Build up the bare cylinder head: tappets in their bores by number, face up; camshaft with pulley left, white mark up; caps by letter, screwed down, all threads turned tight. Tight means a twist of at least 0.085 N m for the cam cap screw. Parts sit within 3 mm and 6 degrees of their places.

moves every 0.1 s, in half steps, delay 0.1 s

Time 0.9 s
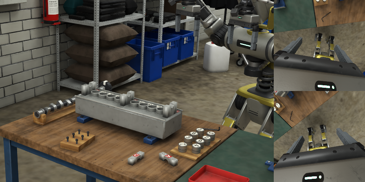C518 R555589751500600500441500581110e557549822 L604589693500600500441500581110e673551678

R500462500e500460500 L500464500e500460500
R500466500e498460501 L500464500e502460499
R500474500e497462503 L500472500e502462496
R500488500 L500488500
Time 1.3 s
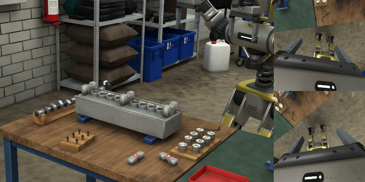C518 R555580751500600500441500581110e557540822 L604581693500600500441500581110e673542678

hold
hold
hold
hold
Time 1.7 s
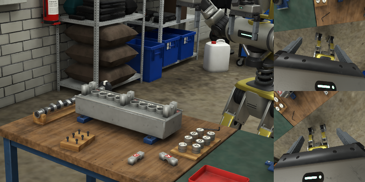C518 R555580751500600500441500581110e556538822 L604580693500600500441500581110e673540677

hold
B501500495
B502500485
B504500474
R498500501 L498500501 B506500464
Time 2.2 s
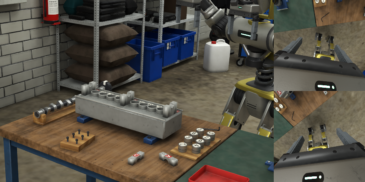C518 R554580752500600500443500582110e557538823 L602580694500600500443500582110e671540677

R498500501 B507500455
R498500501 L498500501 B508499446
B509499439
R500500503 B511499432
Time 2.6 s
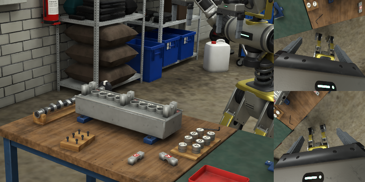C518 R548580766500600500456500590110e562538838 L586580701500600500456500590110e648540673

L497500500 B511500427
B512500423
B512499421
B512499420
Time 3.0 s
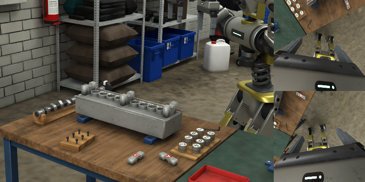C518 R543580784500600500474500597110e569538850 L567580713500600500474500597110e626540673

B512499421
B512499423
B512499427
B511499431
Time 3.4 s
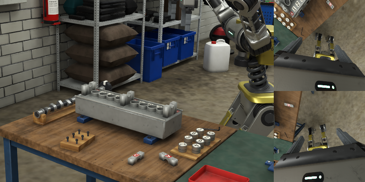C518 R542580810500600500501500600110e587538868 L547580735500600500500500600110e589540682

B509499437
B508500445
B507500453
L500500497 B506500462
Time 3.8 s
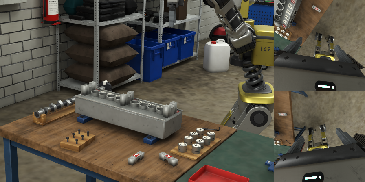C518 R544580826500600500517501599110e596538874 L537580751500600500517500599110e574540690

B504500472
B503500483
R499498496 L502500496
R497500497 B507500499
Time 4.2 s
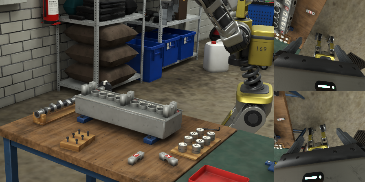C518 R547580834500600500526500597110e603538878 L533580760500600500526500597110e564540696

B517500501
B530500500
B542500500
B552500500
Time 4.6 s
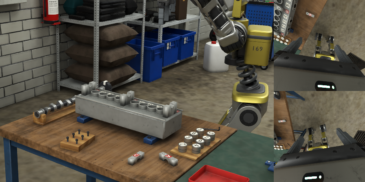C518 R541580835499600500526500597110e596538879 L527580761500600500526500597110e557540697

B558500500
L498500501 B563500500
B565500500
B564500500
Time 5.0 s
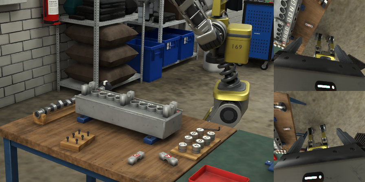C518 R517580842500600500526500597110e573538885 L503580767500600500526500597110e534540704

B560500500
B554500501
B547500501
B537500500
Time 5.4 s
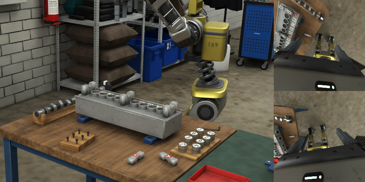C518 R491580849500600500526500597110e547538892 L477580774500600500526500597110e508540710

B525500500
B512500500
B503500502
R504498499 B501500509
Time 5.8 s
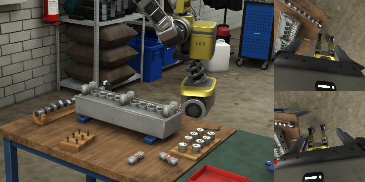C518 R479580852500600500526500597110e535538895 L465580777500600500526500597110e497540714

B502500518
B504500527
B506500536
L500500497 B508500544
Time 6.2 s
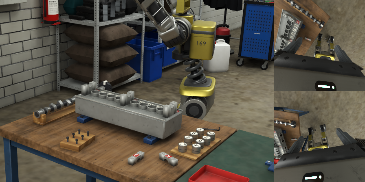C518 R476580848500600500521500598110e530538894 L466580773500600500521500598110e500540711

R499500498 B509500551
B510501558
B511501565
R500500497 B511501570
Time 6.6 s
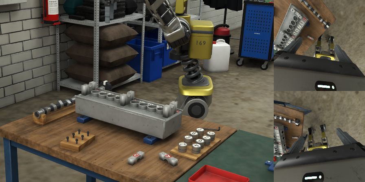C518 R466580834500600500506500600110e512538888 L468580758500600500506500600110e511540702

B511501574
B512501577
L502500499 B513501580
B513501582
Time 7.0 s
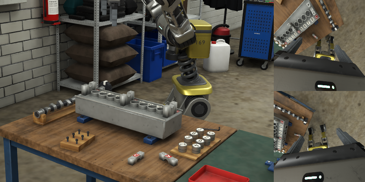C518 R456580812500600500484500599110e489538875 L474580739500600500484500599110e528540693

B513501582
B513501581
B513501580
B512501578
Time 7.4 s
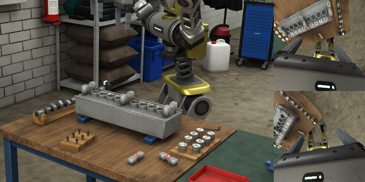C518 R449580782500600500457500591110e462538849 L487580716500600500457500590110e554540688

B511500574
B511500569
B510501563
B509501557
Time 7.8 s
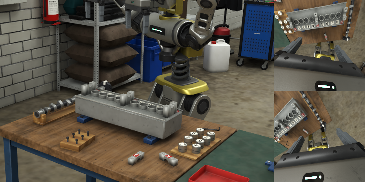C518 R451580758500600500439500579110e449538827 L502580702500600500439500579110e573540689

L500500500 B508500551
B507500543
B506500535
R498500501 B504500526
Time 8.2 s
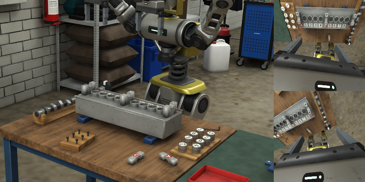C518 R454580744500600500429500570110e444538814 L512580695500600500429500570110e582540691

L500500500 B503500518
L497500503 B501500508
R498500501
hold
